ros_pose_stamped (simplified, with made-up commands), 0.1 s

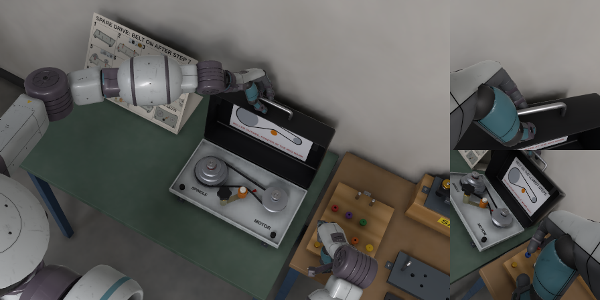R 523 -542 1035, 0 0 -100, 87 50 0, 26, tips 24 26 133, 25 91 135, 9 54 93. L 861 -188 1090, 1 -57 -82, -100 0 -1, 12, tips 22 -35 153, 23 -80 155, 9 -54 93. Base. Camera -102 -485 2537, 45 20 -87, 48 -88 5
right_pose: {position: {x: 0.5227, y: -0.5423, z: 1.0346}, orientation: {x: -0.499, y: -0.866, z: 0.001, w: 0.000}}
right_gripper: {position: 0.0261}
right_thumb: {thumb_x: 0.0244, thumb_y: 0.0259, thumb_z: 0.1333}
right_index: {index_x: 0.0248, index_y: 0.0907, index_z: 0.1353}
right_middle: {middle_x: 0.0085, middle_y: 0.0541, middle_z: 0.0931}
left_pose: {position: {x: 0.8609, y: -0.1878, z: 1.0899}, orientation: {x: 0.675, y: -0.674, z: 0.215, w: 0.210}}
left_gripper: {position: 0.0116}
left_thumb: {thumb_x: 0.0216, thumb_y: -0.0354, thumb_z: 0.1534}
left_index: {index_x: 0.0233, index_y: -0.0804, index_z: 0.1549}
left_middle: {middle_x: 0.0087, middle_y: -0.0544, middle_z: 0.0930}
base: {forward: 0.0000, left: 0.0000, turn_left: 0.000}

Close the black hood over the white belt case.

right_pose: {position: {x: 0.5230, y: -0.5421, z: 1.0348}, orientation: {x: -0.499, y: -0.866, z: 0.001, w: 0.000}}
right_gripper: {position: 0.0258}
right_thumb: {thumb_x: 0.0245, thumb_y: 0.0260, thumb_z: 0.1333}
right_index: {index_x: 0.0248, index_y: 0.0908, index_z: 0.1354}
right_middle: {middle_x: 0.0090, middle_y: 0.0540, middle_z: 0.0925}
left_pose: {position: {x: 0.8611, y: -0.1877, z: 1.0899}, orientation: {x: 0.675, y: -0.674, z: 0.215, w: 0.209}}
left_gripper: {position: 0.0005}
left_thumb: {thumb_x: 0.0216, thumb_y: -0.0424, thumb_z: 0.1514}
left_index: {index_x: 0.0243, index_y: -0.0724, index_z: 0.1529}
left_middle: {middle_x: 0.0079, middle_y: -0.0545, middle_z: 0.0927}
